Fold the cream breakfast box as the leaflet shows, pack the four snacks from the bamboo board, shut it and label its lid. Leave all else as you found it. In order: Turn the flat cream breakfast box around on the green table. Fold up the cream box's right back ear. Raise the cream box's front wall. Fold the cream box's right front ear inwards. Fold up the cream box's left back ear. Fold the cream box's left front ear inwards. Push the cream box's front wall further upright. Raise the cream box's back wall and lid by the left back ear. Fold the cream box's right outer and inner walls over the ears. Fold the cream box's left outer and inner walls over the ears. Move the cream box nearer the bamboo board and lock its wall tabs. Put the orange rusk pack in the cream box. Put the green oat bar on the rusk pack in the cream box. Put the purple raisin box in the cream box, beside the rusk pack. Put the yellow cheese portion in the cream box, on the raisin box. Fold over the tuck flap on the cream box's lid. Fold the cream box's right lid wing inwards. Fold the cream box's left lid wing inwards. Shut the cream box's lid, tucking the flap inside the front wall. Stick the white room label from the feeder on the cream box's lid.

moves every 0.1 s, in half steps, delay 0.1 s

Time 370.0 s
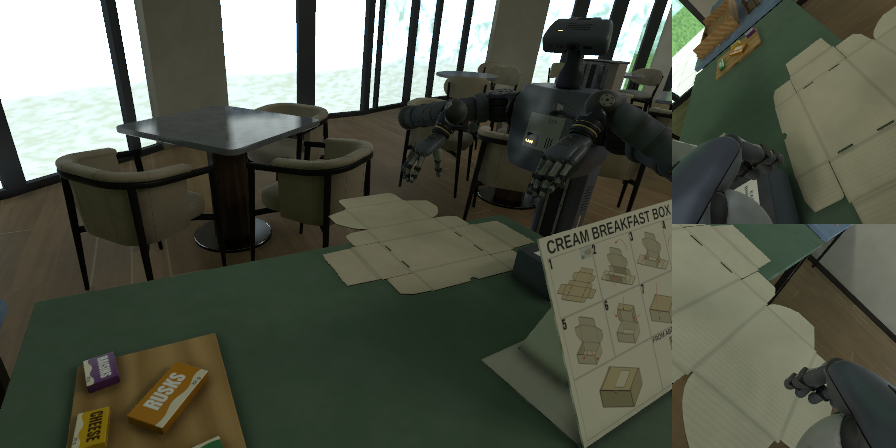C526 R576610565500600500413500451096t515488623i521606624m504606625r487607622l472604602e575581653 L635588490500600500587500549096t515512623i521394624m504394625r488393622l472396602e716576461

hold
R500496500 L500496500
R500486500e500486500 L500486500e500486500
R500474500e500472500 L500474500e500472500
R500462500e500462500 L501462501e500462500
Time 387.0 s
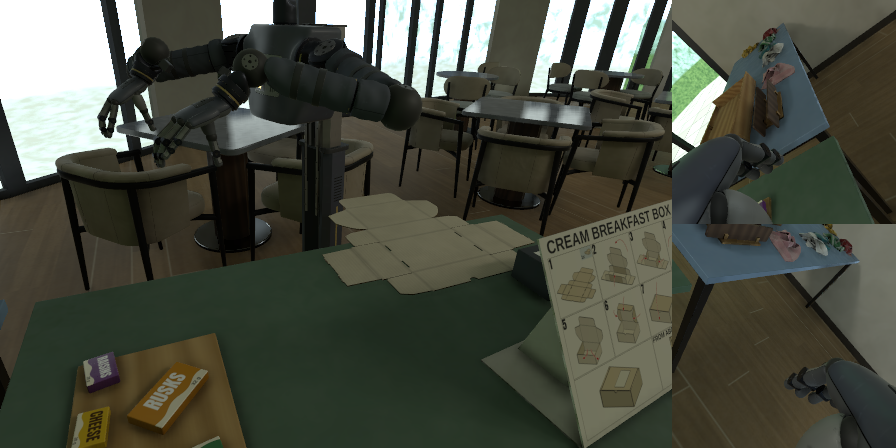C526 R366571526500600500432500427096t515488623i521606624m504606625r487607622l472604602e339543607 L435566451486598490580518557096t515512623i521394624m504394625r488393622l472396602e544540476

L503500500 B499500575
B500501579
B500501581
L500500500 B499501582
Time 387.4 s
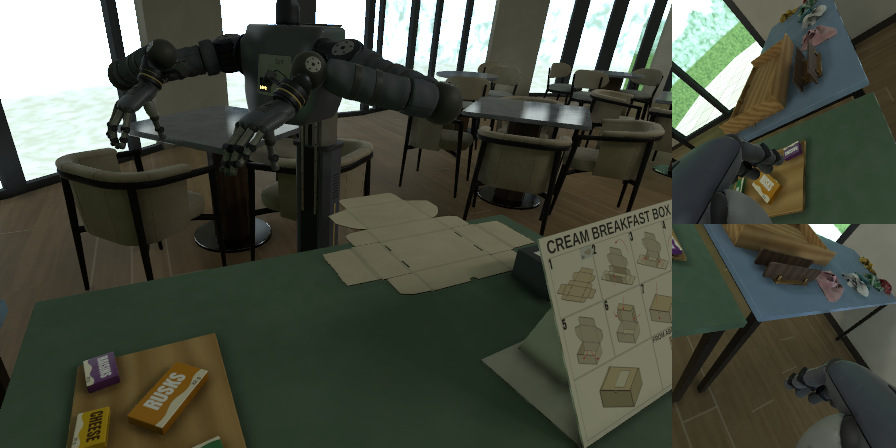C526 R385571504500600500450500413096t515488623i521606624m504606625r487607622l472604602e340543575 L470566446488598487565518573096t515512623i521394624m504394625r488393622l472396602e570540496

B499501584
B500501585
B500501585
B499501583
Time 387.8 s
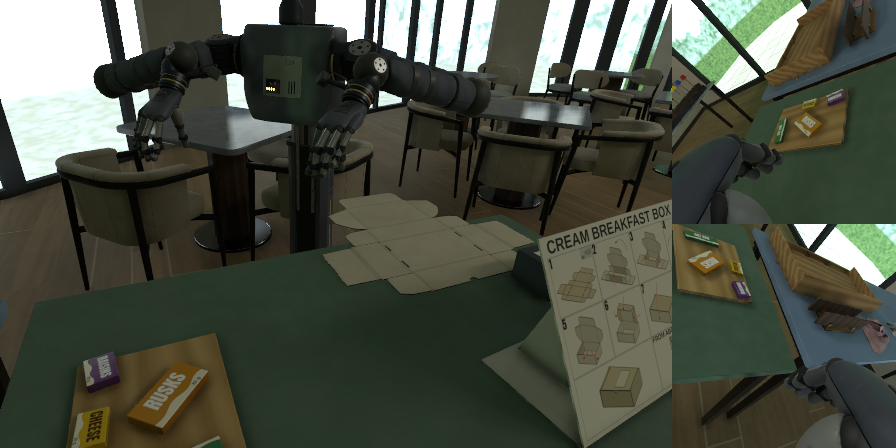C526 R411571485500600500473500404096t515488623i521606624m504606625r487607622l472604602e350543543 L507566450492598484545518587096t515512623i521394624m504394625r488393622l472396602e592540524

B499501582
B499501579
B499501576
B499501572
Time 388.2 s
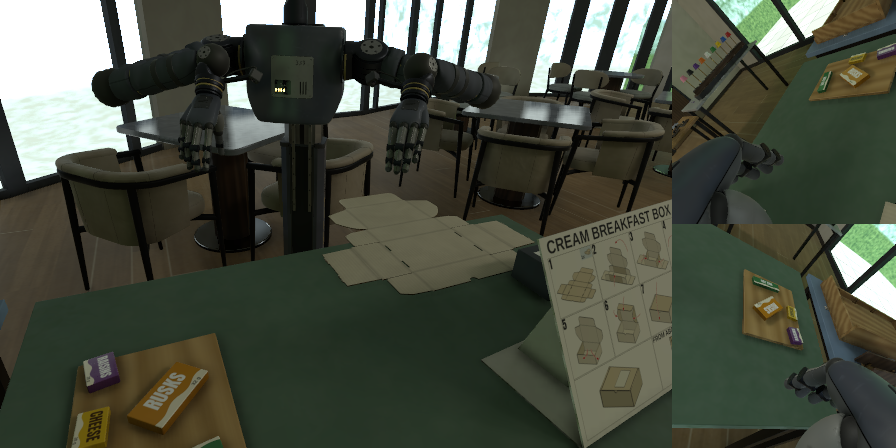C526 R440571474500600500497500400096t515488623i521606624m504606625r487607622l472604602e366543516 L541566463496598483523518596096t515512623i521394624m504394625r488393622l472396602e606540554

B500501568
B500501562
B499501556
L497500500 B499501549
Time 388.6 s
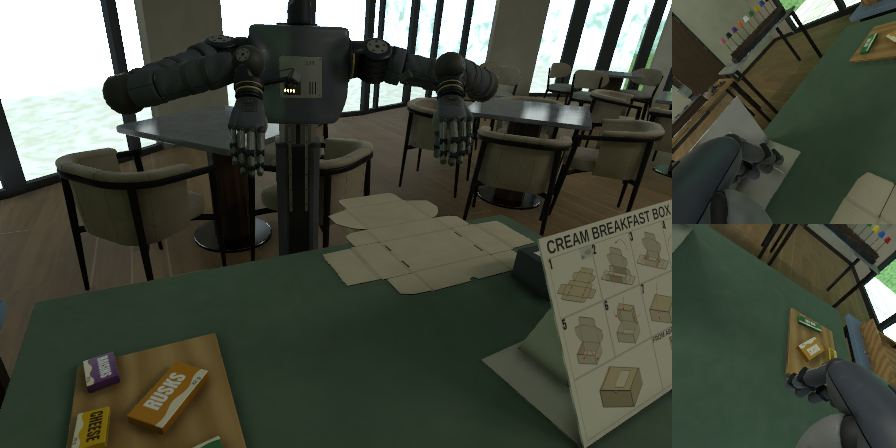C526 R465571469500600500517500401096t515488623i521606624m504606625r487607622l472604602e384543497 L567566479499598482504518598096t515512623i521394624m504394625r488393622l472396602e612540580

B499501544
R497500500 B499501537
R497500500 L499500499 B499501529
B500501521
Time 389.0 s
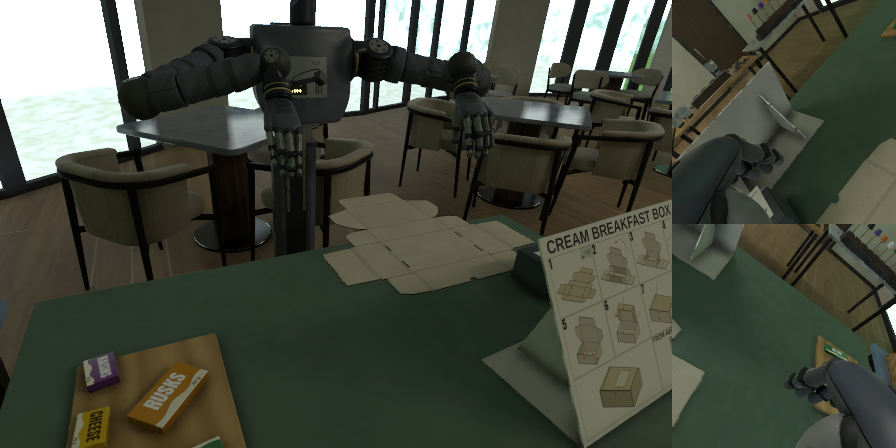C526 R480571470500600500529500404096t515488623i521606624m504606625r487607622l472604602e395543488 L580566492501598482491518598096t515512623i521394624m504394625r488393622l472396602e613540596

R497500500 L499498499 B500501513
L497498497 B499501506
R497500500
hold
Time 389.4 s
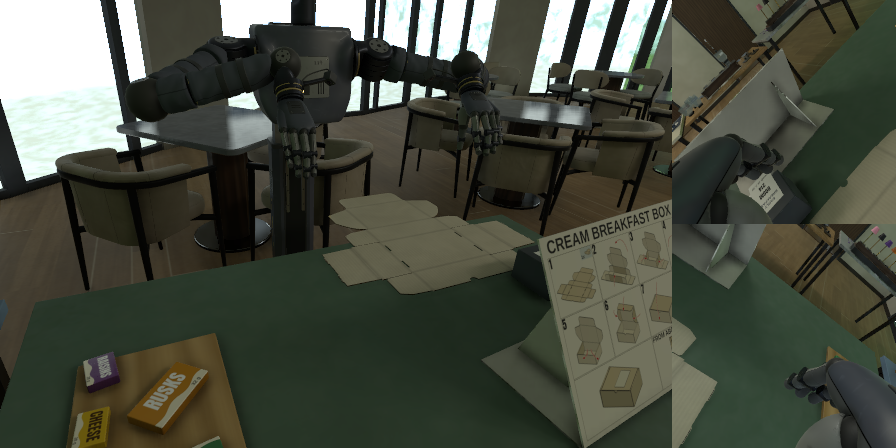C526 R484571470500600500532500405096t515488623i521606624m504606625r487607622l472604602e398543486 L584566495502598482488518598096t515512623i521394624m504394625r488393622l472396602e613540599

hold
hold
hold
hold
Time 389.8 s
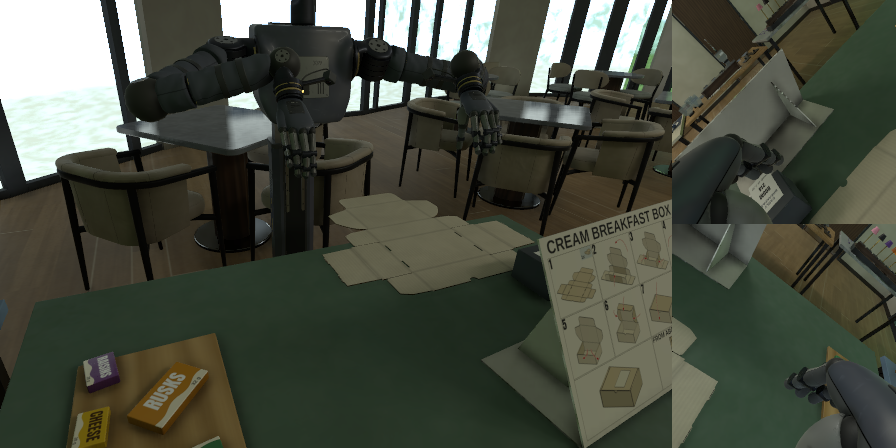C526 R484571470500600500532500405096t515488623i521606624m504606625r487607622l472604602e398543486 L584566495502598482488518598096t515512623i521394624m504394625r488393622l472396602e613540599

hold
Lt503498501i500498499 B500500500
Lt530479502i501490496m500493499r500498499
Lt555449491i503474485m500482496r499488496l498497498
Lt555422471i505467477m500468489r497480491l494491493
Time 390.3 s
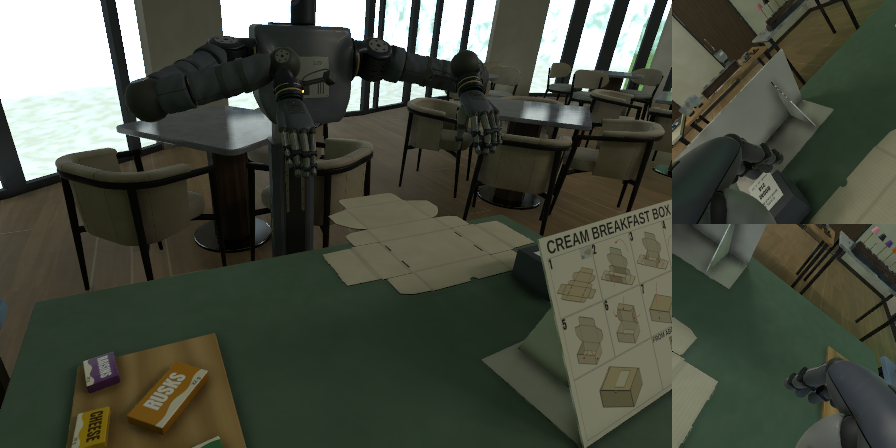C526 R484571470500600500532500405096t515488623i521606624m504606625r487607622l472604602e398543486 L584566495502598482488518598093t545493625i522385620m504386624r487390620l472395602e613540599

Lt521411454i505472477m500463480r495468480l490485487
Lt491431460i503482483m500476485l490482483
Lt480461476i501492491m500489491l493489488
Lt488488493i501497497m501496496r500499499l497497497
